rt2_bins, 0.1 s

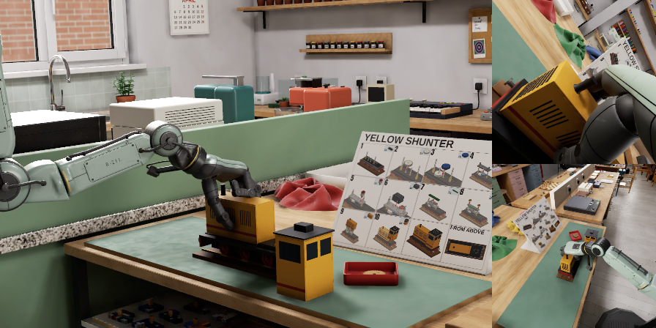R 561 -243 117, 15 -35 -92, 97 -11 20, 58, tips 19 16 149, 31 94 150, 8 94 150, -13 52 67. Camera -829 -1331 532, 78 60 -17, 60 -80 -4

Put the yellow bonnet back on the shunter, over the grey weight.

0 128 128 129 128 128 128 105 128 125 128 128 132 128 128 131 128 128 127 130
